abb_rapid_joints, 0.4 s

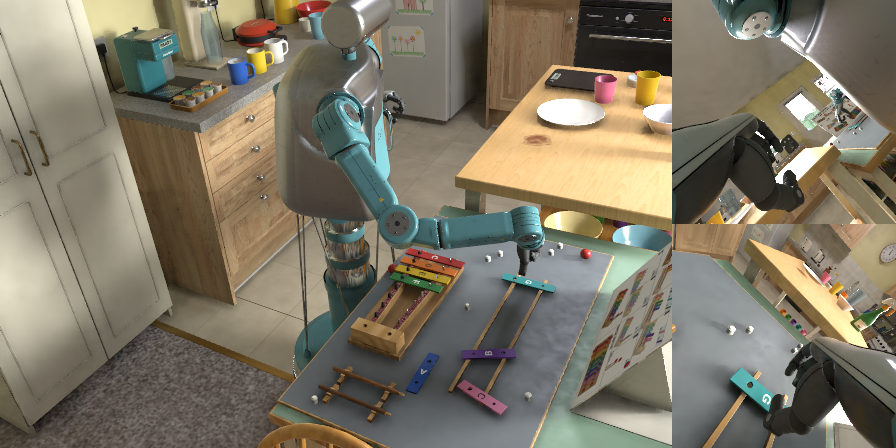R joints 43 40 -23 71 78 -80 -65, 526 -322 65, 0 0 -100, 37 93 0, 20, tips 17 23 106, 17 72 108, 6 44 74. L joints -58 5 54 127 139 -76 -98, 159 321 182, 59 -49 -64, -49 41 -76, 19, tips 16 -23 106, 17 -71 108, 7 -44 74. Torso joints 328. Base. Camera 368 -1693 1098, -19 82 -54, 98 17 -9
T_ROB_R: MoveAbsJ [42.5,39.7,-23.3,70.6,78.4,-80.2,-65.1], vmax, fine, tool0;
T_ROB_R: g_MoveTo 20.1;
T_ROB_R: Set_thumb [16.6,22.6,106.5];
T_ROB_R: Set_index [17.0,71.5,107.7];
T_ROB_R: Set_middle [6.3,43.8,73.9];
T_ROB_L: MoveAbsJ [-58.4,5.0,54.4,127.2,138.6,-76.3,-97.6], vmax, fine, tool0;
T_ROB_L: g_MoveTo 19.3;
T_ROB_L: Set_thumb [16.4,-23.0,106.2];
T_ROB_L: Set_index [16.9,-70.7,107.6];
T_ROB_L: Set_middle [6.5,-43.8,74.0];
Set_torso [327.7];
Set_base [0.0,0.0,0.0];

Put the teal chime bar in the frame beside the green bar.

T_ROB_R: MoveAbsJ [41.0,38.4,-23.5,67.5,77.7,-77.5,-67.9], vmax, fine, tool0;
T_ROB_R: Set_thumb [16.3,22.1,107.1];
T_ROB_R: Set_index [17.0,71.0,107.6];
T_ROB_R: Set_middle [6.3,43.7,73.6];
T_ROB_L: g_MoveTo 19.6;
T_ROB_L: Set_thumb [16.3,-23.1,106.1];
T_ROB_L: Set_index [16.8,-70.7,107.5];
T_ROB_L: Set_middle [6.5,-43.7,73.5];
Set_base [0.0,-0.1,0.0];
